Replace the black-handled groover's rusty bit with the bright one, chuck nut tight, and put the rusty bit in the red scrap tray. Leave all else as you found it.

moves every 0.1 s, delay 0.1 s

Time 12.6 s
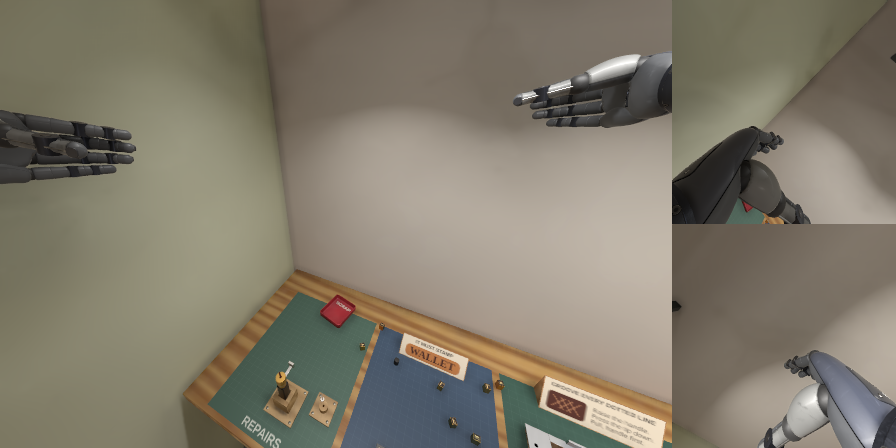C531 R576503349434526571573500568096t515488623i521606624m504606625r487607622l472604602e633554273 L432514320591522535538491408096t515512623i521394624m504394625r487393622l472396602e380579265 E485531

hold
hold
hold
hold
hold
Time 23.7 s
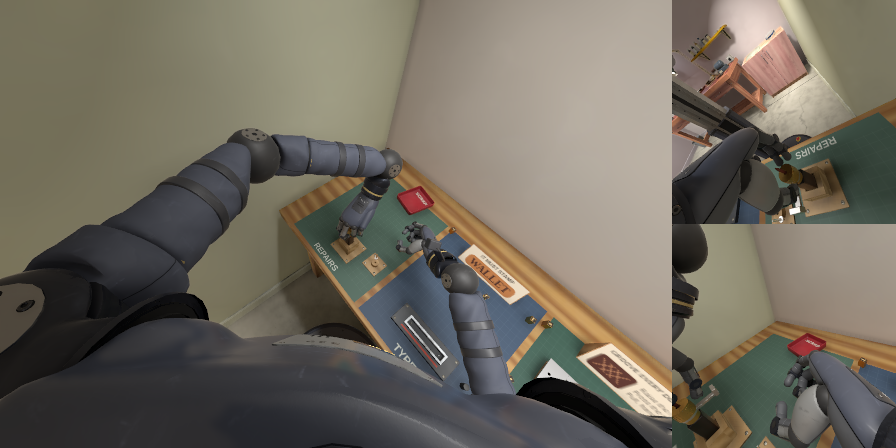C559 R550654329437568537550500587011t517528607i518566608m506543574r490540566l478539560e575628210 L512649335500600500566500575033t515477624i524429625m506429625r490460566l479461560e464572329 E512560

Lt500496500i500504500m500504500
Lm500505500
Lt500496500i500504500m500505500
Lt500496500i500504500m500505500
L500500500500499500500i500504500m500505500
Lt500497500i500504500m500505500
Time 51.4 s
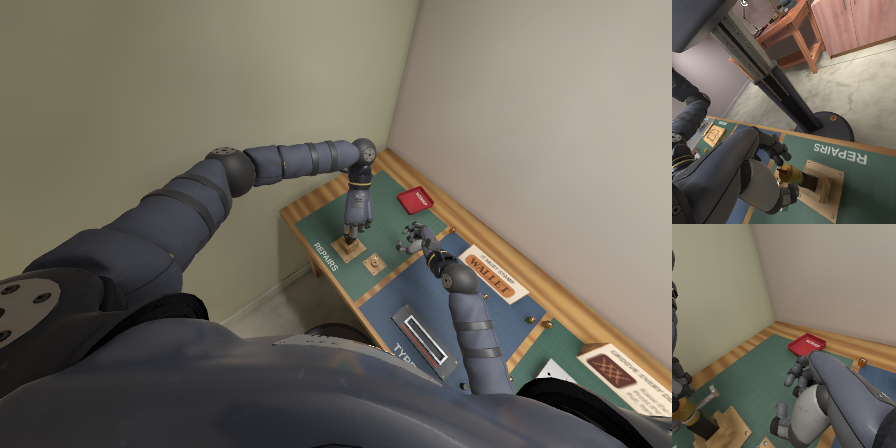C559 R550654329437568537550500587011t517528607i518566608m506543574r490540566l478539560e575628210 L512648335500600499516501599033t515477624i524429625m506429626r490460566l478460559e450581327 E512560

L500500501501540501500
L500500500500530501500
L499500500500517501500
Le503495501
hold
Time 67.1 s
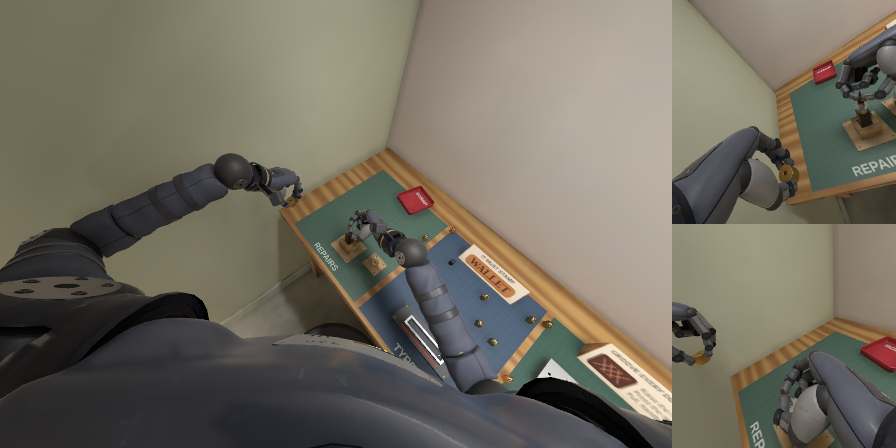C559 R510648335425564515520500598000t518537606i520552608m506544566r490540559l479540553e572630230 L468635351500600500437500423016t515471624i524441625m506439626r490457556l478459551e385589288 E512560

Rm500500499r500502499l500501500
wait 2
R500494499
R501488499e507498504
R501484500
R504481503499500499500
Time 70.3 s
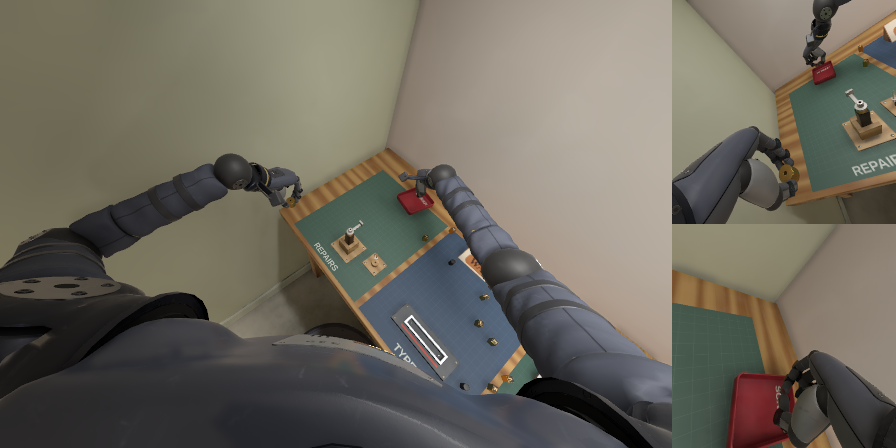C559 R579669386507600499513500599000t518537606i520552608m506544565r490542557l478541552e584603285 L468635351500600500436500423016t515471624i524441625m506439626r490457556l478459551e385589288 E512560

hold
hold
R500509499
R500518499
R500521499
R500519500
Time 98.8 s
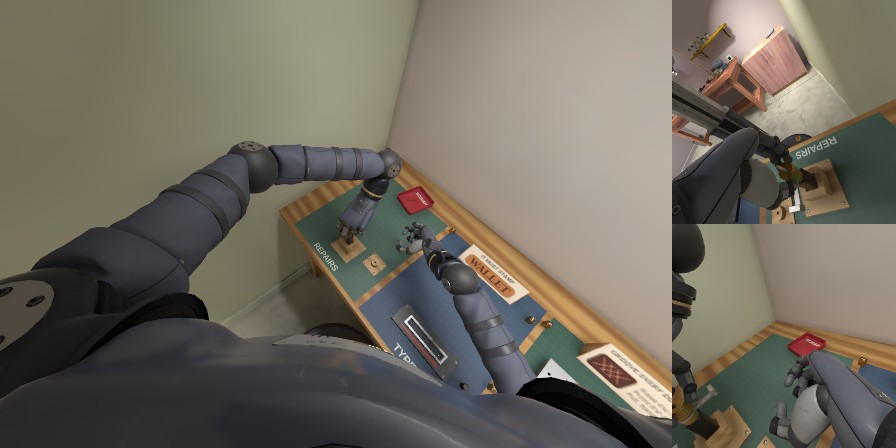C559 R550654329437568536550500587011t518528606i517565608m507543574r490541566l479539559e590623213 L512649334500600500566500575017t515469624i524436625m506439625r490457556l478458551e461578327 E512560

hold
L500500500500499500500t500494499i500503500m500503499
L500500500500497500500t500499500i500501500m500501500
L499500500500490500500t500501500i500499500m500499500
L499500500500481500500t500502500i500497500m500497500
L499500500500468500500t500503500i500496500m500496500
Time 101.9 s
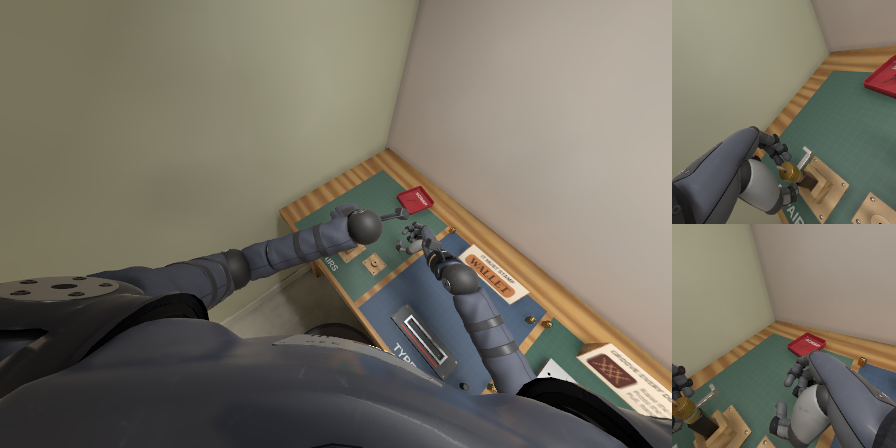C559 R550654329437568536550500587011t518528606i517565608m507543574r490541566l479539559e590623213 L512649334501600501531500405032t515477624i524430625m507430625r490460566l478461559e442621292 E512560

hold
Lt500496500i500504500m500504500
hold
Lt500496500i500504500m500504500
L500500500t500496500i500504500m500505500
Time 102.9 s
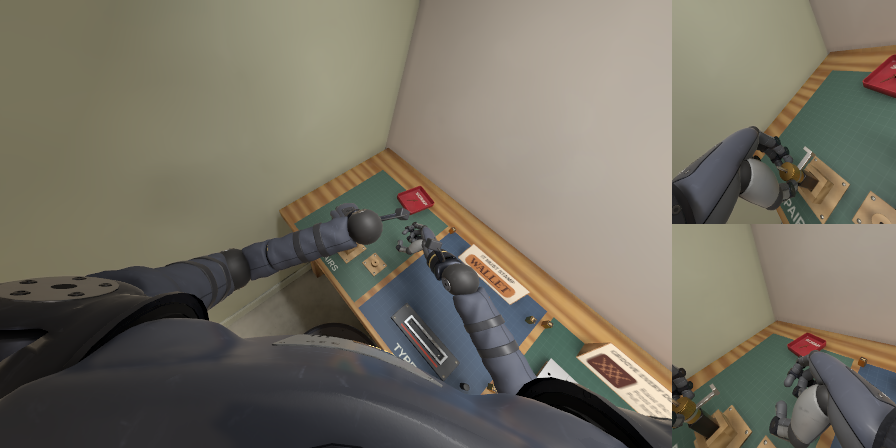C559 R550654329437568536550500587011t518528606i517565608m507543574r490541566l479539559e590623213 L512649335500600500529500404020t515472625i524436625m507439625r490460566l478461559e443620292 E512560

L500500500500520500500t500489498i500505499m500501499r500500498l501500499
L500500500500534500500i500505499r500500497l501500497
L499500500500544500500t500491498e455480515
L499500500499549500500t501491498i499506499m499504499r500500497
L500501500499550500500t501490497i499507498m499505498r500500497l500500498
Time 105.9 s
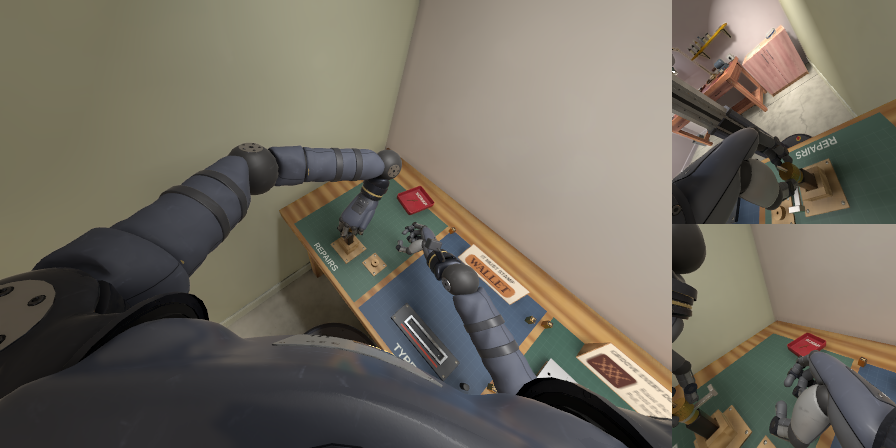C559 R550654329437568536550500587011t518528606i517565608m507543574r490541566l479539559e590623213 L512649335500600500565500576017t515470624i523436625m506439625r490457556l478458551e462579327 E512560

L499500500500481501500t500502500i500498500m500498500
L499500500500468500500t500503500i500497500m500497500
L500501500500456500500t501504500i500496500m500496500e471507500
L499500500500451500500t501505500i500495500m500493500r500502504l500501501
L499500500500450499500i500497500l501503503
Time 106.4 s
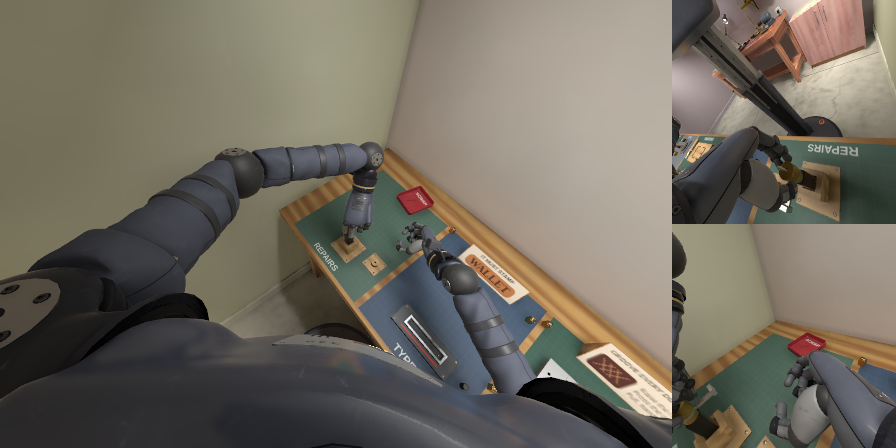C559 R550654329437568536550500587011t518528606i517565608m507543574r490541566l479539559e590623213 L512649335499600500515500599025t515474624i523432625m506435625r490457556l478458551e454581327 E512560

L499500500500450499500t500502500m500496500r500502507l501502505e453508494
L500499499500450500500r500500504l500501503
L500499499500451500500r500500504l500500502
L500500500501451499500m500499500l500500502
L500500500501451499500r500500502e458501487
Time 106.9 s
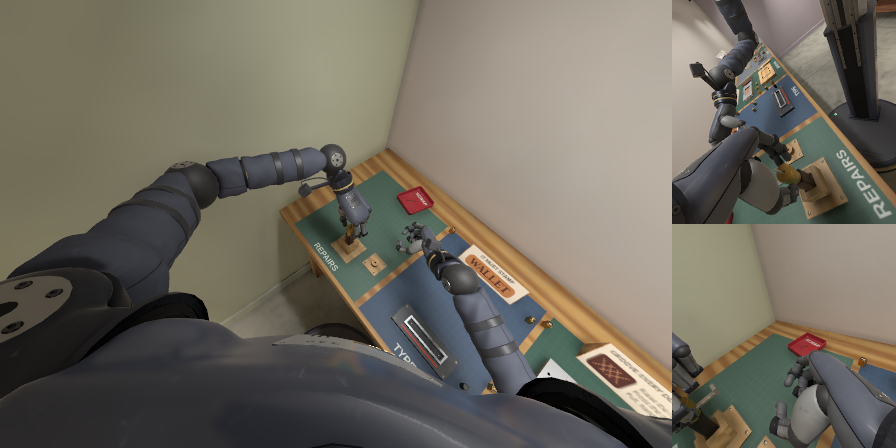C559 R550654329437568536550500587011t518528606i517565608m507543574r490541566l479539559e590623213 L512649335499600500429499570032t515477624i523430625m506430625r490459563l478461556e430586323 E512560

L500500499500452499500r500500502
L500499499500455499500l500500502e472507484
L501499499500458499500r500501501e480519478
L501500499500458499500r500501501
L500500499500457500500l501500501
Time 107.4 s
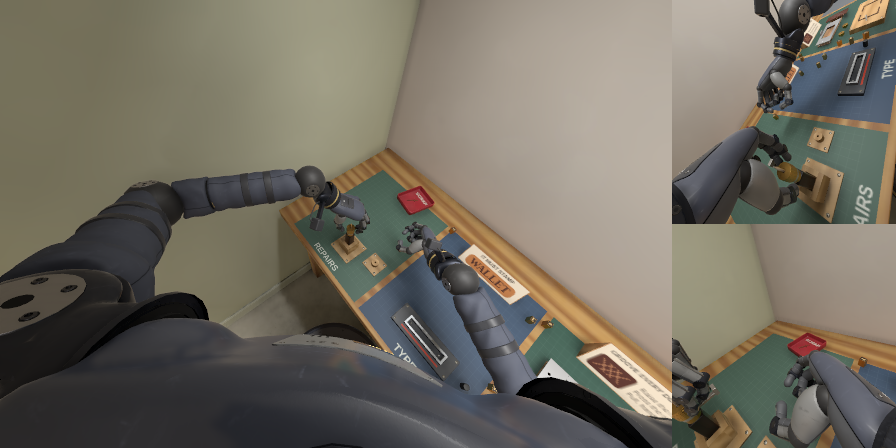C559 R550654329437568536550500587011t518528606i517565608m507543574r490541566l479539559e591623213 L512649335500600500400500492032t515477624i523430625m506429625r490459566l478461559e413590314 E512560

L501500500500456500500
L501500500501453500500
L501500500501451501500
L500500501500450501500
L500500500500450501500
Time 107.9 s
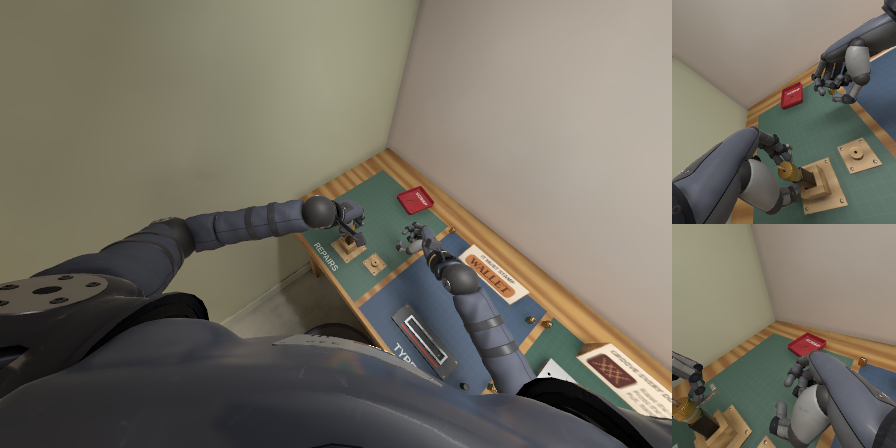C559 R550654329437568536550500587011t518528606i517565608m507543574r490541566l479539559e591623213 L512649335501600500442500418032t515477624i523430625m506429625r490460566l479461559e416605303 E512560

L501501500500450501500
L501501500500452501500
L500500499500459501500e543515490
L500500498500470502500
L500501499500485502500
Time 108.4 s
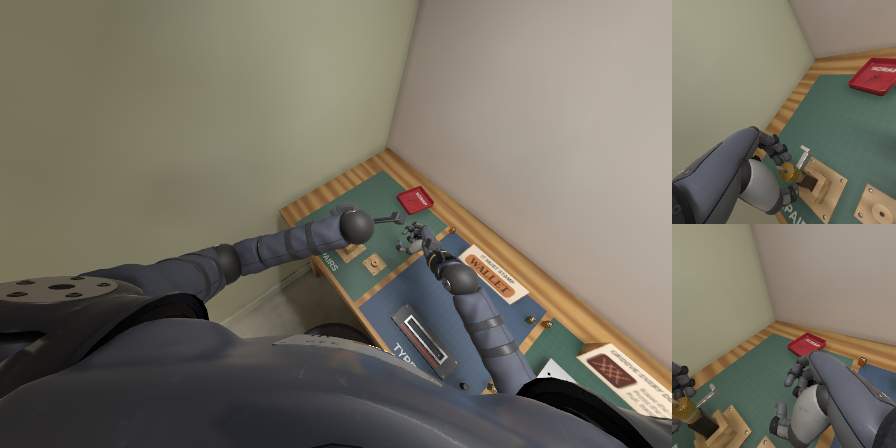C559 R550654329437568536550500587011t518528606i517565608m507543574r490541566l479539559e590623213 L512649335501600500523500403032t515477624i523430625m506429625r490460566l479461559e437619294 E512560

hold
hold
hold
Lt500495500i500505500m500504500
hold
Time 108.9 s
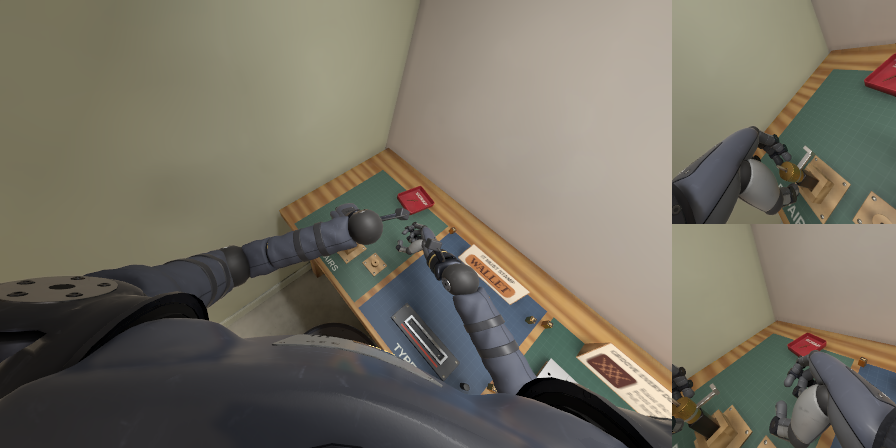C559 R550654329437568536550500587011t518528606i517565608m507543574r490541566l479539559e591623213 L512649335500600500530500405032t515477624i523430625m506429625r490460566l479461559e442620294 E512560

Lm500504500
Lt500496500i500505500m500504500
Lt500496500i500505500m500504500
Li501500500m500504500
L500500500500501500500t500501500i500499500m500504500
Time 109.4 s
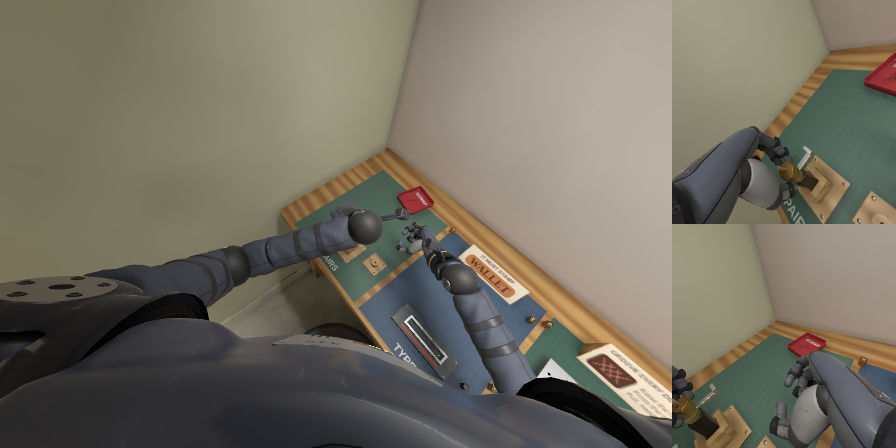C559 R550654329437568536550500587011t518528606i517565608m507543574r490541566l479539559e591623213 L512649335500600500530500405020t515471625i524436626m506436625r490460566l479461559e442620294 E512560

L500500500500503500500m500504501
L500500500500511500500t500499500i499502500m500499500
L500500500500521500500t500493499i499504499m500501499r500500499
L499500500500533500500t500490498i499505499m500501498r500500497l500500497
L500500500500544499500t500492498e455480514
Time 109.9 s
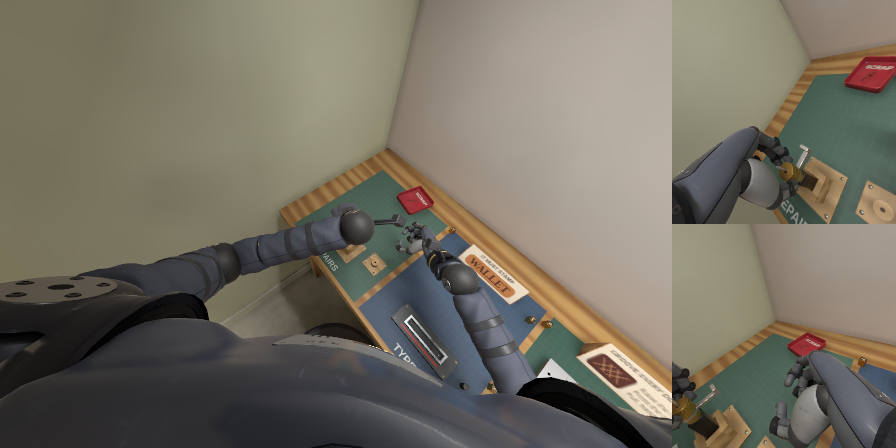C559 R550654329437568536550500587011t518528606i517565608m507543574r490541566l479539559e590623213 L512649335499600500507500400019t515471625i523436626m506438625r490460566l479461559e437618295 E512560

L500500500499549499500t501491498i500505499m500503499r500500497l501500497
L499500500499550500500t501490497i500506498m500504499r500500497l501499497
L500500499500550500500t501489497i499507498r500500497
L500500499500549499500t501488496i499508497m500505498r500500497l500500498
L500500499499547499500t501486496i499509498m500506498r500500497l500500498
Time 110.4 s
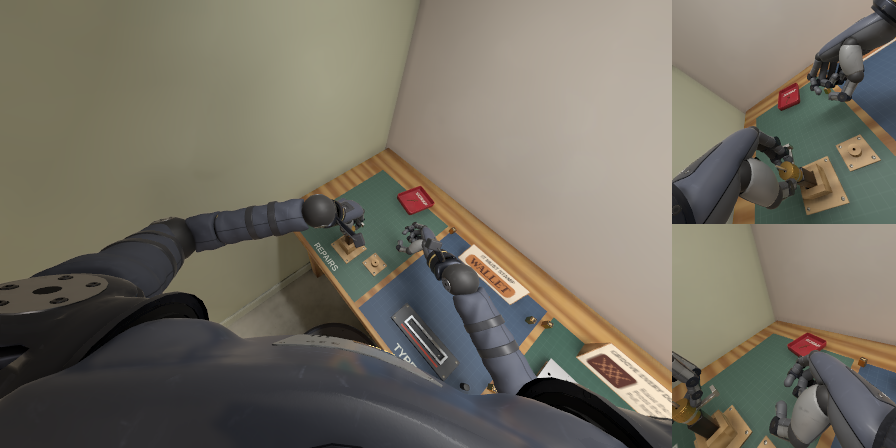C559 R550654329437568536550500587011t518528606i517565608m507543574r490541566l479539559e591623213 L512649334499600501425500434017t515469624i524436626m506439625r490460561l479460555e416605303 E512560

L500500500499544499500i499509497m500506497l500500498
L500500500499542499500r500499498l500499498e501467525
L500500500500542500500
L499500501500542500500
L500500500499544500500t502485495r499499499l500499499
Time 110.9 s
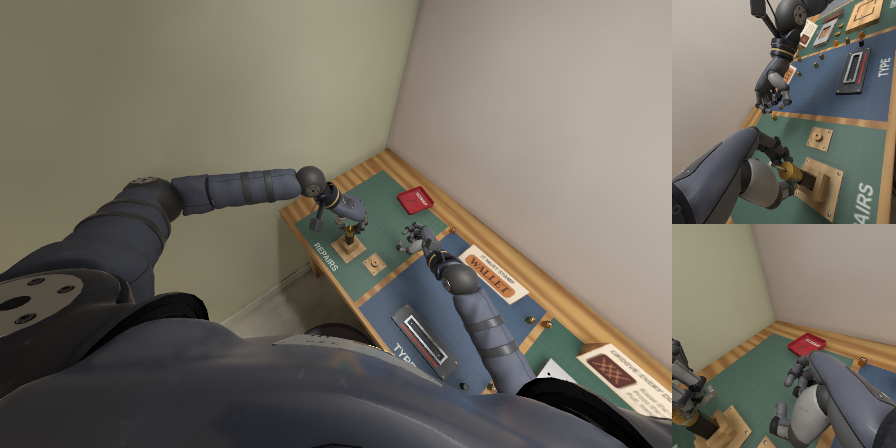C559 R550654329437568536550500587011t518528606i517565608m507543574r490541566l479539559e590623213 L512650335499600501401499510016t515469624i524437625m506439624r491459558l479459552e413588315 E512560

L500500499499547500500
L501500499499549500500
L501500499500550500500r500499499
L500500499500550499500
L500500499500550500500e546491511
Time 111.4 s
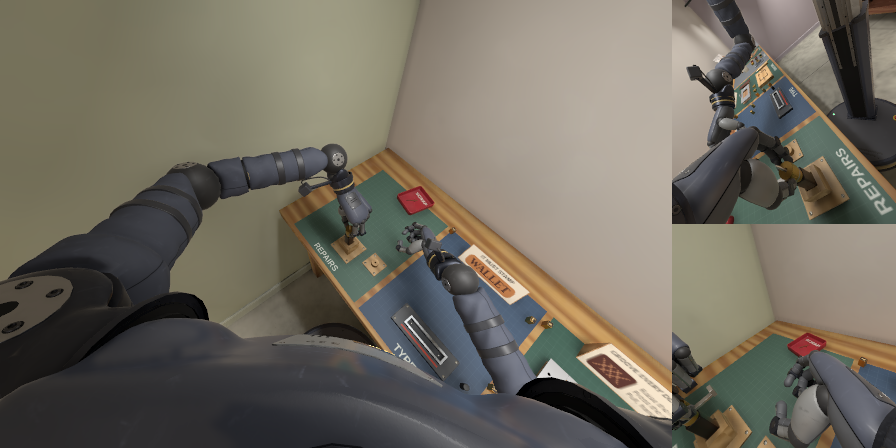C559 R550654329437568536550500587011t518528606i517565608m507543574r490541566l479539559e590623213 L512650334500600500446500584016t515469624i524437625m506439624r490458557l478459551e431586323 E512560

L500500500500550500500e547485511
L499500500500549500500
L499499500500549500500
L500499500500547501500e536489501
L500500500500540501500
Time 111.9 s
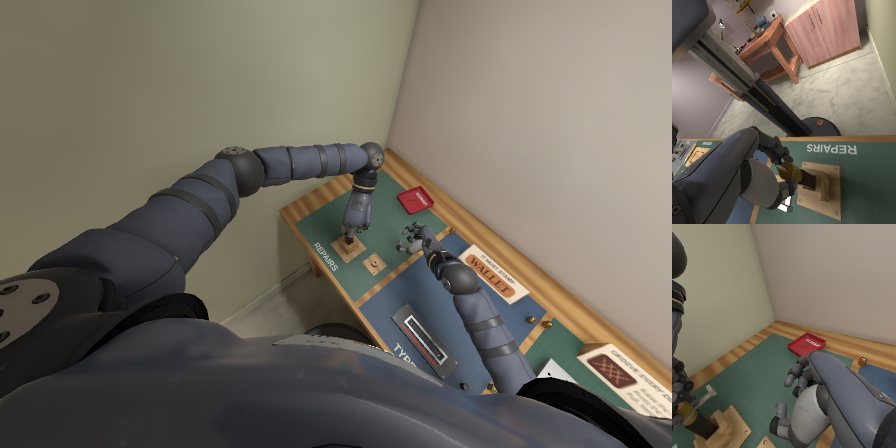C559 R550654329437568536550500587011t518528606i517565608m507543574r490541566l479539559e590623213 L512649334500600499536500593016t515469624i524436625m506439624r490458556l478459551e454581327 E512560

L500499500500529500500t503486496m499505498r500499499
L499499499500515500500
hold
hold
hold
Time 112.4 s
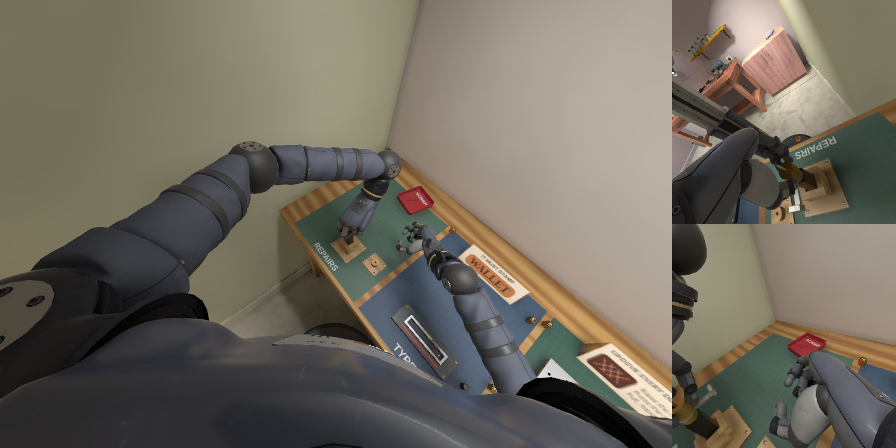C559 R550654329437568536550500587011t518528606i517565608m507543574r490541566l479539559e590623213 L512649335500600500566500575016t516469624i524436625m505439624r490457556l478459551e462578327 E512560

L500500499500499500500t501490497i499506498m500503499
L500500500500497500500t500498500i500501500m500501500
L500500500500490500500t500501500i500499500m500499500
L500500500500481500500t500503500i500498500m500498500
L499500500500468500500t500503500i500496500m500496500e481504501
L499500500500457500500t501505500i500495500m500494500r500500501l500500501
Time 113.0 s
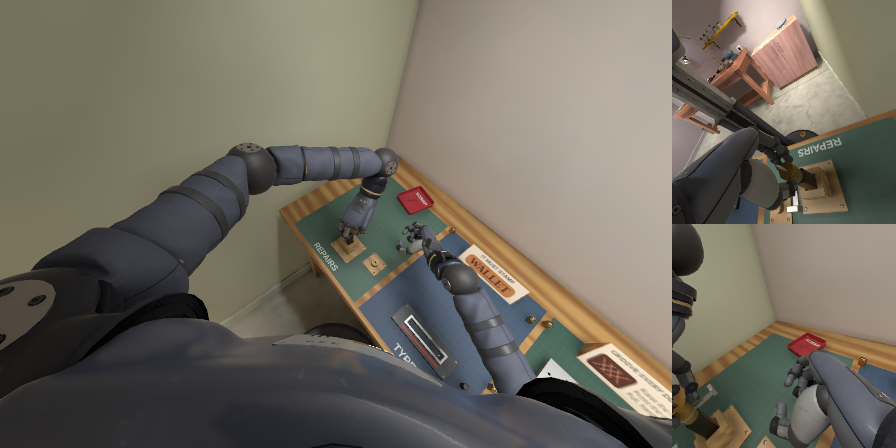C559 R550654329437568536550500587011t518528606i517565608m507543574r490541566l479539559e590623213 L512649335500600500554500584020t515471624i524435625m506438624r490457556l478459551e460579327 E512560

L499500500500452500500t500505500m500494500r500502504l500500503
L499500500500452499500m501495501r500501504l500501503e458508497
L500500499500452499500r500502506l501502505
L500500499500452500500r500501505l500501503
L500500499500452500500r500500504l500500503e453506490
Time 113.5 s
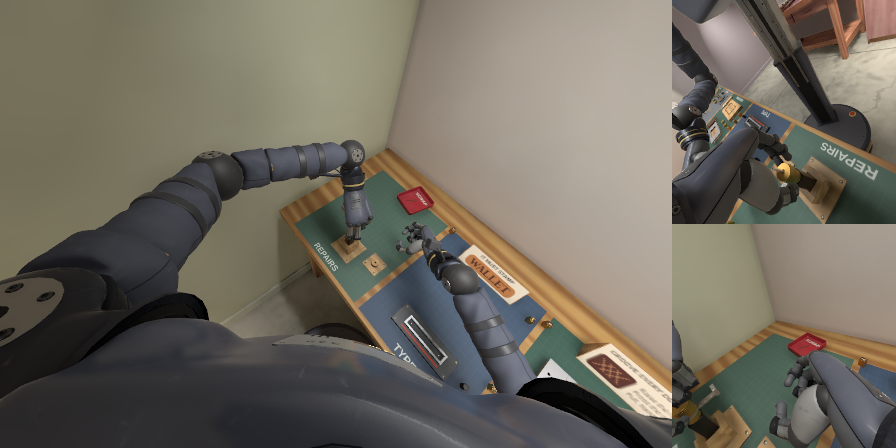C559 R550654329437568536550500587011t518528606i517565608m507543574r490541566l479539559e591623213 L512650335500600500471500596032t515477624i524430625m506430625r490459560l478460554e441583326 E512560

L500500500501452499500r500500502l500500502
L500500500501452499500i499500500r500500502
L500499500500452499500
L500499499500453499500r500500502l500500501
L501500498500456499500e477518478
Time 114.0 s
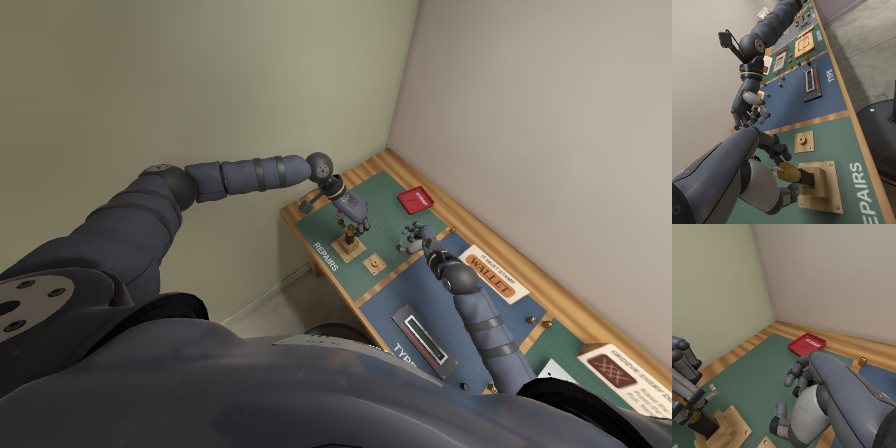C559 R550654329437568536550500587011t518528606i517565608m507543574r490541566l479539559e591623213 L512649335499600500406499535032t515477624i524430625m506430625r490460565l478460558e418585319 E512560

L501500498500456499500e487541465
L500500499500454500500e496548460
L499500500500453501500l501501501
L500500501500452501500
L501500501501456500500
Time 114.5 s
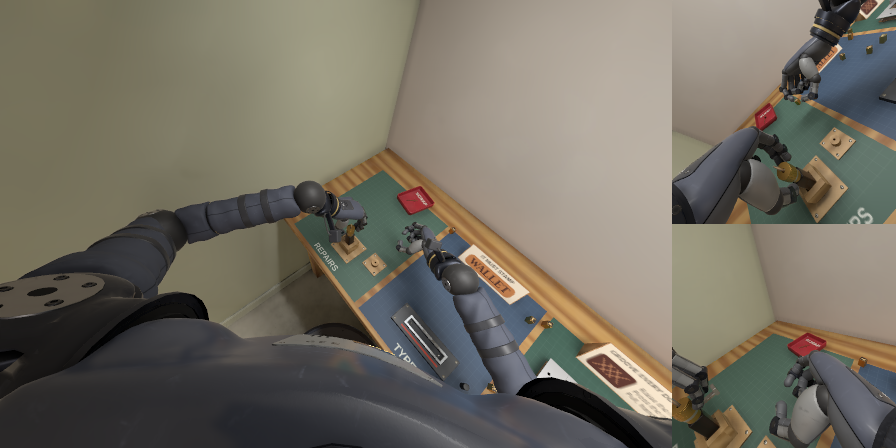C559 R550654329437568536550500587011t518528606i517565608m507543574r490541566l479539559e591623213 L512650334500600499412500453032t515477624i523430625m506430625r490460566l478460559e413602304 E512560

L501501500501464500500
L500501500500478501500
L500500500500491501500
hold
hold
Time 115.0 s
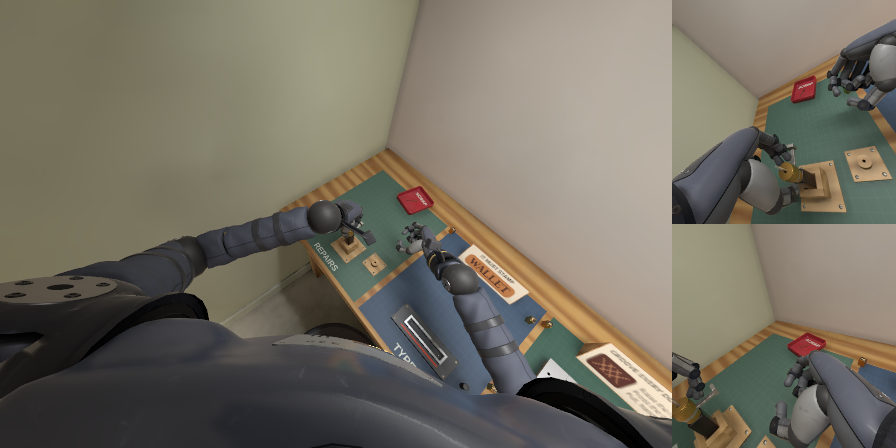C559 R550654329437568536550500587011t518528606i517565608m507543574r490541566l479539559e590623213 L512649335501600500449501414032t515477624i523430625m507430625r490460566l479461560e420613296 E512560

hold
hold
Lt500496500i500505500m500505500
hold
Lt500496500i500505500m500506500
Lt500496500i500505500m500506500
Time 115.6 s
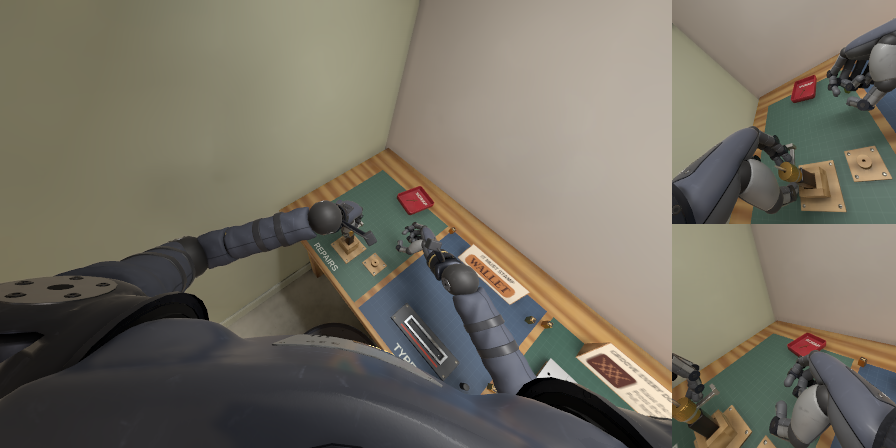C559 R550654329437568536550500587011t518528606i517565608m507543574r490541566l479539559e590623213 L512649335500600500449500414026t515474624i523433625m507434626r490460566l479461560e421613296 E512560

Li500505500m500506500
L500500499500501500500t500496500i500505500m500506500
Lt500498499i500501499m500502499
L499501500500502500500t500493498i500502499m500502498r500500498l500500498
L499501500500507500500t500490498i500503499m499503498r500500497
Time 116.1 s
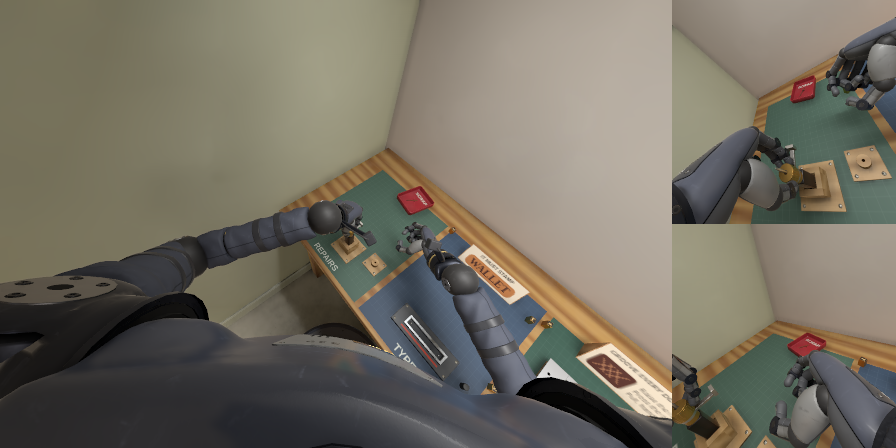C559 R550654329437568536550500587011t518528606i517565608m507543574r490541566l479539559e590623213 L512649335500600500448500415019t515473625i524438626m507439626r490460566l479461560e420613296 E512560

L500500500500514500500t500491498l501500497
L500500500500530500500i499505498m500504498r500500497l501499497
L500501500499545500500i499505498m500505498r500500497
L499501500499548500500l500500498
L499500501500546500500m500504499r500500497l500500498
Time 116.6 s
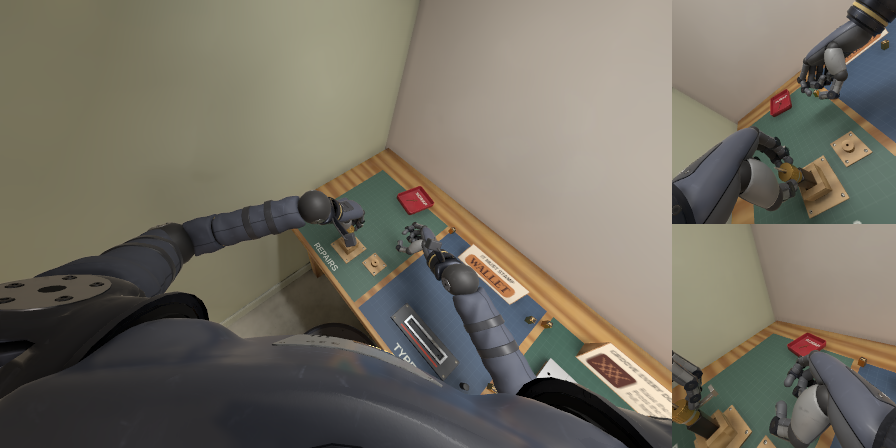C559 R550654329437568536550500587011t518528606i517565608m507543574r490541566l479539559e590623213 L512650335500600500416500445018t515471624i524438625m506439625r490460562l479460556e414605302 E512560

L500500500500545499500
L500500500499545499500t500492498r500500497l500499498
L500500500499546500500
L500500500500549500500
L500500500500552500500r499499498l500499498
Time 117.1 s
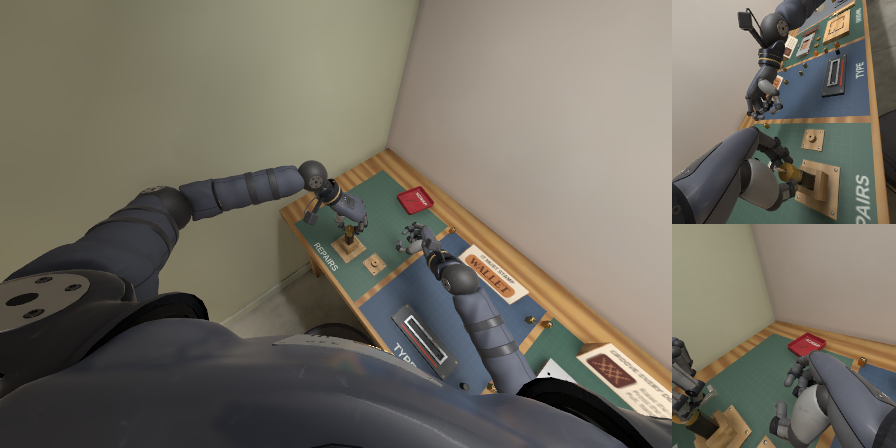C559 R550654329437568536550500587011t518528606i517565608m507543574r490541566l479539559e590623213 L512650335500600500404500527018t515471624i524438625m506439625r491460559l479460553e417592315 E512560

L501500500500554500500
L501500500500554500500
L500500500500554500500e549485516
L500500500500550500500r500498499l500499500
L499500500500540500500e536487508
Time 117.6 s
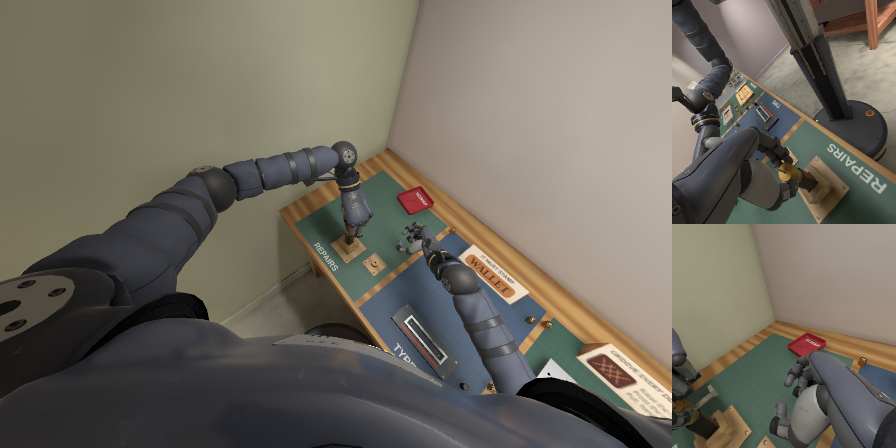C559 R550654329437568536550500587011t518528606i517565608m507543574r490541566l479539559e590623213 L512650334500600500471500596018t517471624i524437625m506440625r490459557l478459551e441588324 E512560

L499500499500529501500
L498500500500515501500t495492498m500501499
hold
hold
L499500500
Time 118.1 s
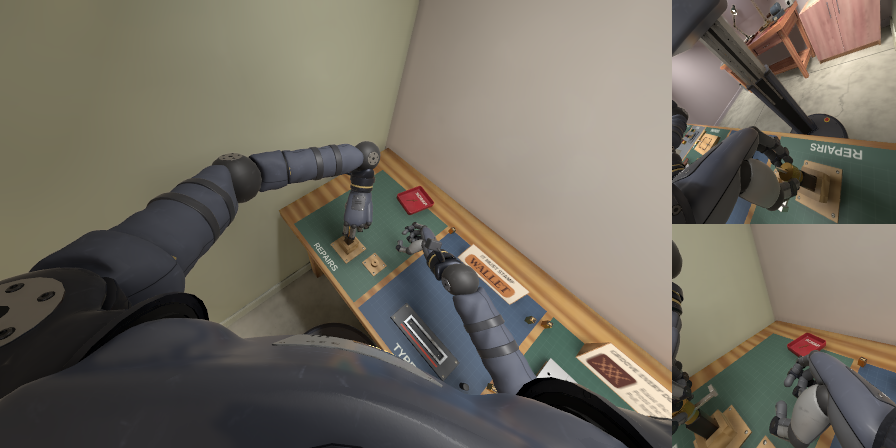C559 R550654329437568536550500587011t518528606i517565608m507543574r490541566l479539559e590623213 L512650335500600500516500599017t519471624i524437625m506440625r490457556l478458551e452584326 E512560

Lt494492498
hold
L499500500500500500500t494487496i499508498m500504499r500500501l501501500
L499500500500502500500t496478492i498512496m500508496l501501501
L499500500500506500500t497471488i498516495m500512495
L499500499500512500500t497471488m500512494
L499500499500514500500r500500499l500500499
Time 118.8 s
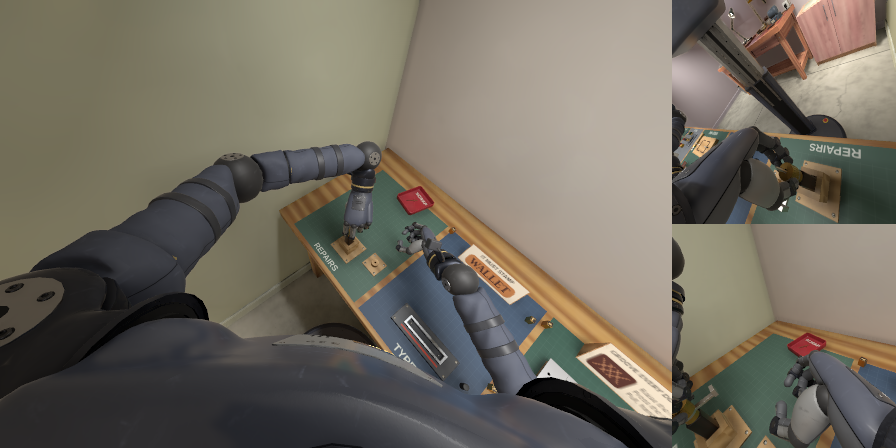C559 R550654329437568536550500587011t518528606i517565608m507543574r490541566l479539559e590623213 L512650335500600499520501598016t518470624i524438625m505440625r490457557l479459552e453584326 E512560

L499500500500509500500t495472488
L498500500l500499499
hold
L497500500501500500500t493472488i497516494
hold
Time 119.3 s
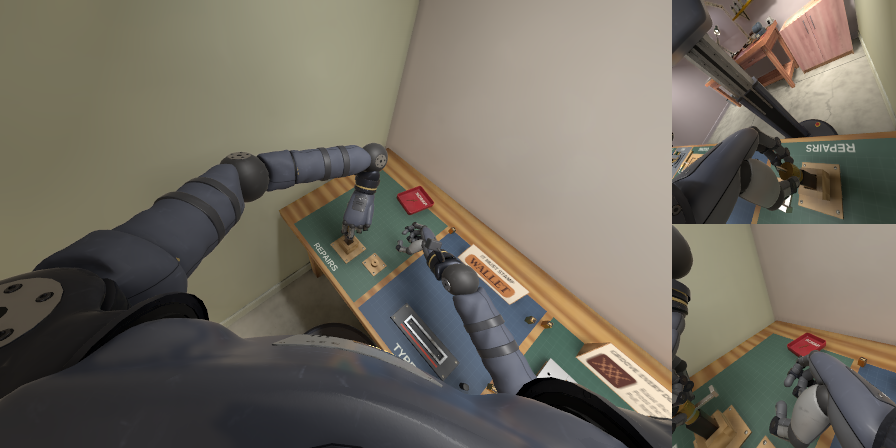C559 R550654329436568536550500587011t518528606i517565608m507543574r490541566l479539559e590623213 L512650335500600499532501595015t520469624i525438625m505441625r490457556l478458551e456583326 E512560

Lt492472488
L497500500500503500500
L497500500500510500500
L497500500501514500500t491472488
L497500500501509501500
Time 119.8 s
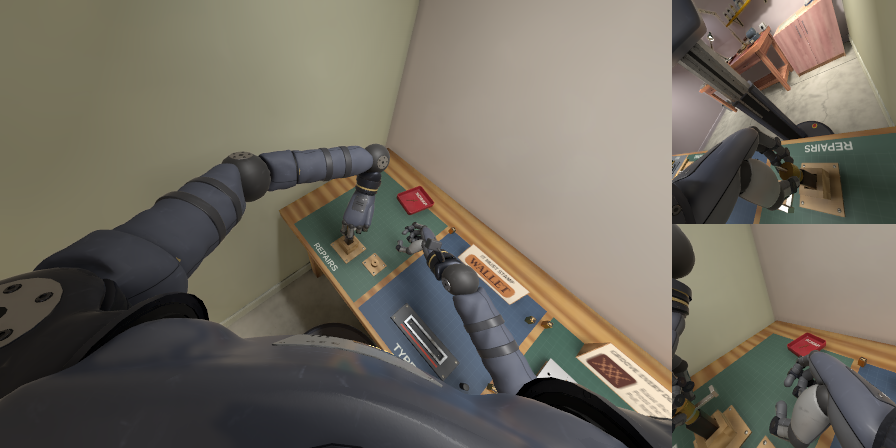C559 R550654329436568536550500587011t518528606i517565608m507543574r490541566l479539559e590623213 L512650334500600499540501591014t521469624i524438625m505441625r490457556l478458551e457583326 E512560

Lt488472488m501510495
hold
hold
L499500500500500500500t486472488
hold
L498500500
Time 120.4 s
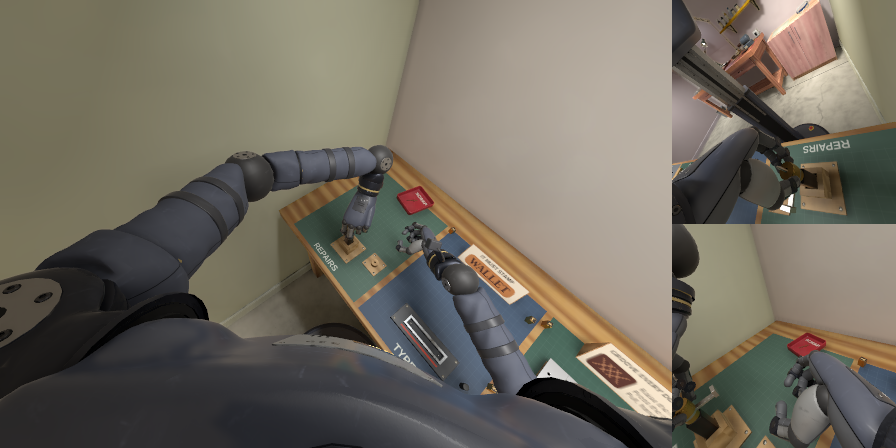C559 R550654329436568536550500587011t518528606i517565608m507543574r490541566l479539559e590623213 L513650334500600499543501590014t521469624i524438625m505442625r490457556l478458551e458582326 E512560

hold
L499500500500500500500
hold
hold
hold
L498500500501502500500t488476490i497513495m500508496
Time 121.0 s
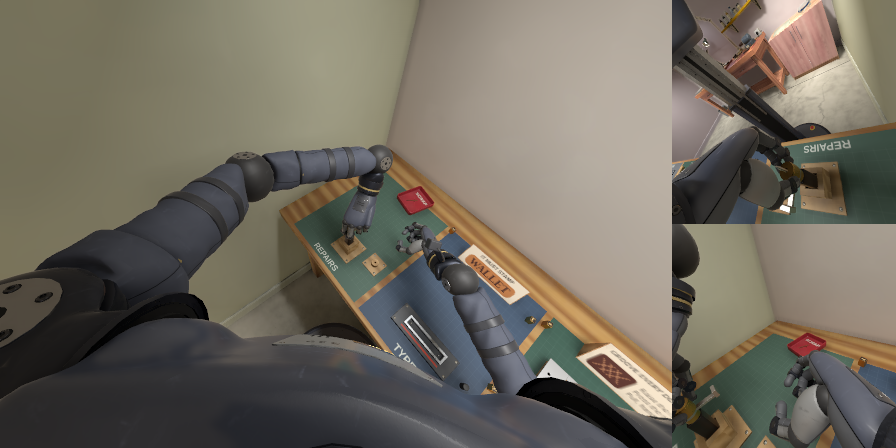C559 R550654329437568536550500587011t518528606i517565608m507543574r490541566l479539559e590623213 L513650334500600499543501590014t521469624i525438625m506442625r490457556l478458551e459583326 E512560

L496500500501503500500t494490497i499506498m500503498
Lt500501500i500499500m500499500
Lt500502500i501498500m501498500
Lt499503500i500497500m501496500
L497499501t498504500i500496500m500494500
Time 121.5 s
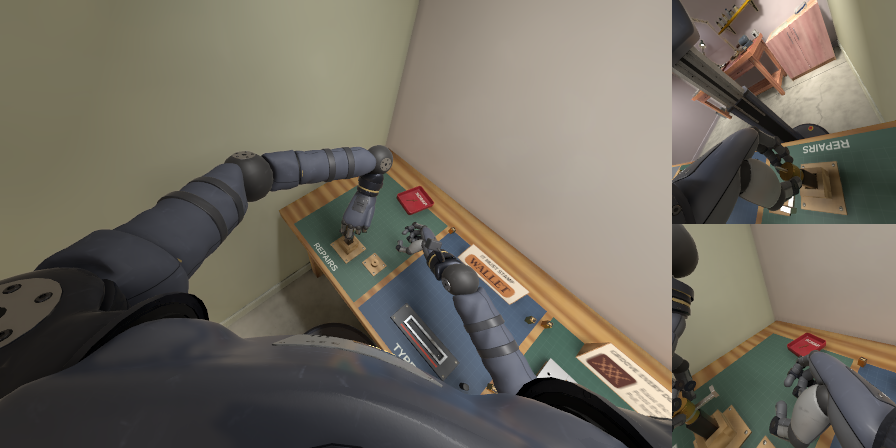C559 R550654329436568536550500587011t518528606i517565608m507543574r490541566l479539559e590623213 L512650334500600499545501589017t523471624i525436625m505442624r490457556l478458551e458583326 E512560

L497493501t495510500i500490500m500483501r500500503l500502503
L498485500501500500500t494511500i500491500m501483500r500501504l500501503e496488506
L500474500t495506500m501490500r500502507l501502506e494479509
L500466498501500499500i499498500l500501504e491473511
L494464491505500496500r500500503l500500503e474471511
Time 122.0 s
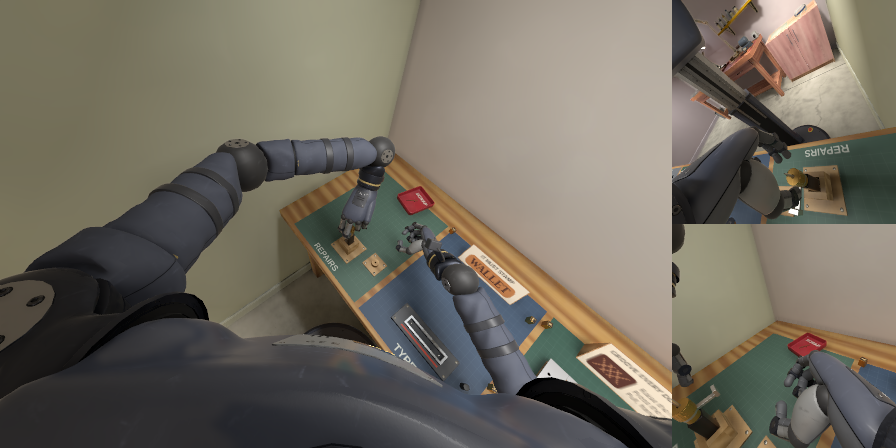C559 R550654329437568536550500587011t518528606i517565608m507543574r490541566l479539559e591623213 L512641335500600501545499589042t517482624i524426625m506424625r490459562l478460555e457577328 E512560

L487467483509500493500t499499501m500501501r500500502l500500502e460476508
L482475478512500490500r500500502e454486503
L481484477513500489500m500501500e455491499
L483490478512500490500r500500502l500500501e461492497
L486491481510500492500e469494496
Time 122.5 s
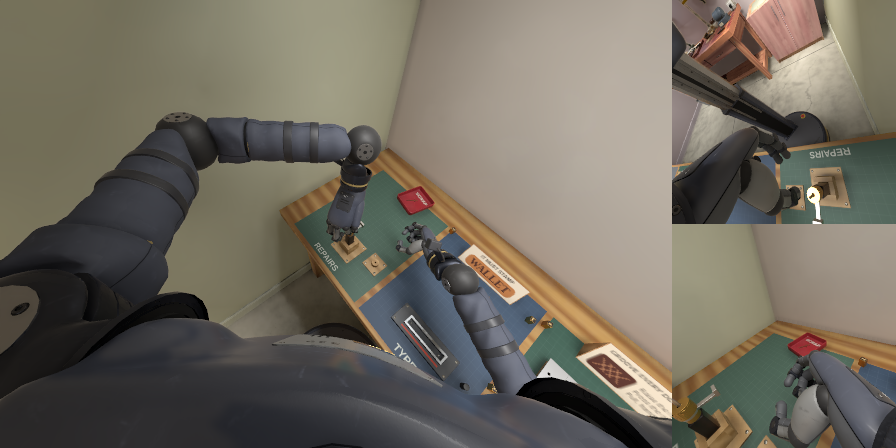C559 R550654329437568536550500587011t518528606i517565608m507543574r490541566l479539559e591623213 L505627326516597521543474586040t515481625i524426625m506426625r490459565l478460558e437567331 E512560

L490493486507500494500
L494496491505500496500l501501501
L497499495502500498500
L499500499
hold
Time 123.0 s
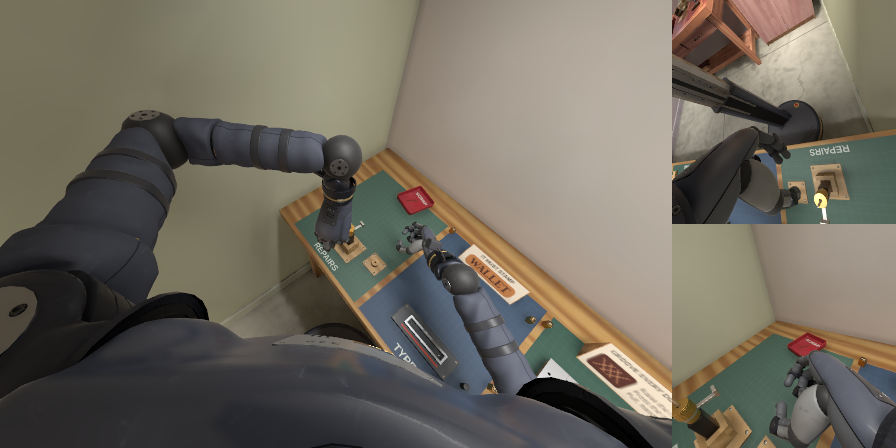C559 R550654329437568536550500587011t518528606i517565608m507543574r490541566l479539559e591623213 L501624320524592531540462583040t515481625i524426625m506426625r490459566l479461560e426565329 E512560

hold
hold
hold
hold
hold
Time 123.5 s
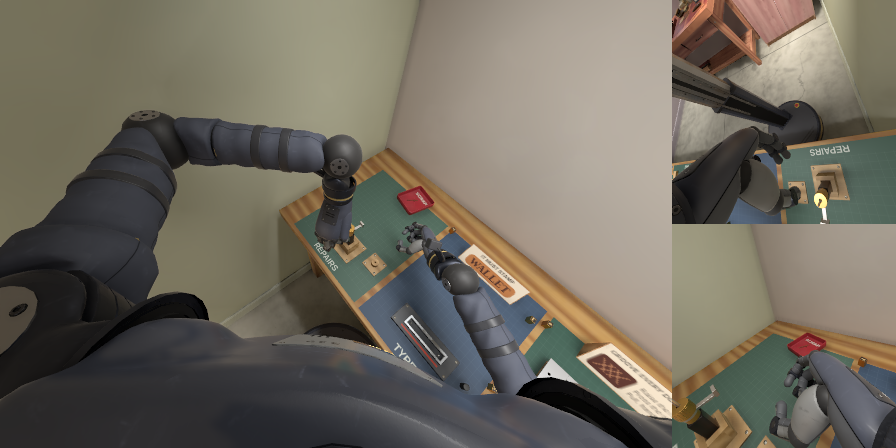C559 R550654329437568536550500587011t518528606i517565608m507543574r490541566l479539559e591623213 L501624321524592531540462583040t515481625i524426625m506426625r490459566l479461560e426565329 E512560

hold
hold
hold
hold
hold
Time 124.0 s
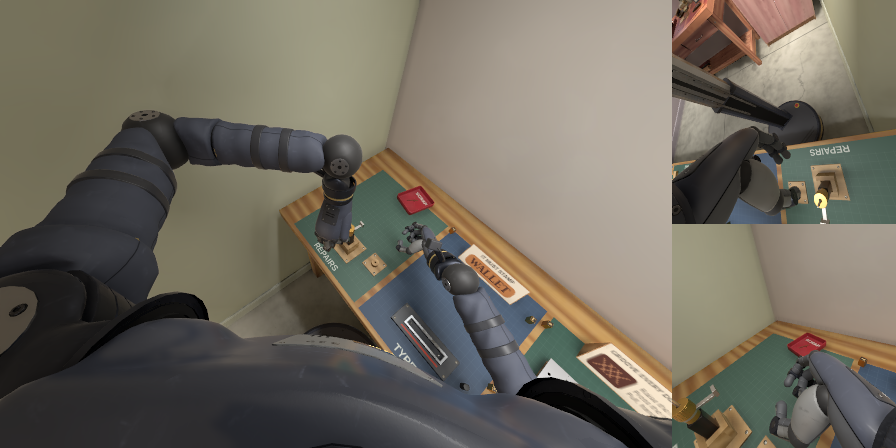C559 R550654329437568536550500587011t518528606i517565608m507543574r490541566l479539559e590623213 L501624320524592531541462583040t515481625i524426625m506426625r490459566l479461560e426565329 E512560

done
